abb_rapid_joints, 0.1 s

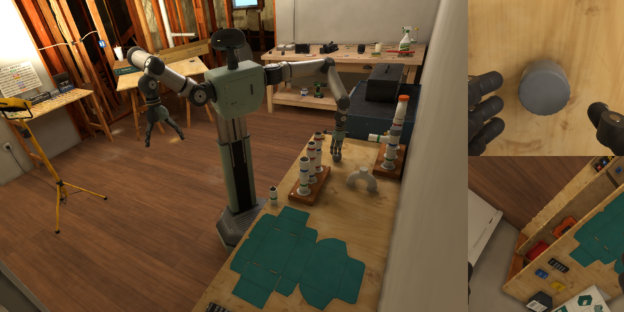R joints 11 136 -1 108 -74 43 31, 405 -497 545, 16 -1 -99, 14 99 1, 126, tips 0 -75 145, 23 74 147, 0 74 147, -23 74 147. L joints 93 83 -126 103 -58 -7 53, 363 511 89, -1 1 -100, -57 82 1, 73, tips 0 46 145, 23 -45 147, 0 -45 147, -23 -45 147. Torso joints 853. Base. Camera 1491 -581 1102, -79 28 -55, 41 90 -13
T_ROB_R: MoveAbsJ [10.8,135.7,-1.1,107.5,-74.0,42.5,30.7], vmax, fine, tool0;
T_ROB_R: g_MoveTo 126.1;
T_ROB_R: Set_thumb [0.0,-75.3,145.1];
T_ROB_R: Set_index [23.0,73.7,146.7];
T_ROB_R: Set_middle [0.0,73.7,146.7];
T_ROB_R: Set_ring [-23.0,73.7,146.7];
T_ROB_L: MoveAbsJ [93.3,83.3,-126.3,103.2,-58.0,-7.0,52.6], vmax, fine, tool0;
T_ROB_L: g_MoveTo 73.5;
T_ROB_L: Set_thumb [0.0,46.2,144.7];
T_ROB_L: Set_index [23.0,-44.8,146.6];
T_ROB_L: Set_middle [0.0,-45.0,146.7];
T_ROB_L: Set_ring [-23.0,-44.6,146.5];
Set_torso [853.0];
Set_base [0.0,0.0,0.0];

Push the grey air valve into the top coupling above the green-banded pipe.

T_ROB_R: Set_ring [-23.0,73.6,146.8];
T_ROB_L: MoveAbsJ [91.8,82.2,-126.8,102.2,-56.0,-6.9,52.6], vmax, fine, tool0;
T_ROB_L: g_MoveTo 74.0;
T_ROB_L: Set_thumb [0.0,46.3,144.6];
T_ROB_L: Set_index [23.0,-45.2,146.6];
T_ROB_L: Set_middle [0.0,-45.3,146.7];
T_ROB_L: Set_ring [-23.0,-45.0,146.5];
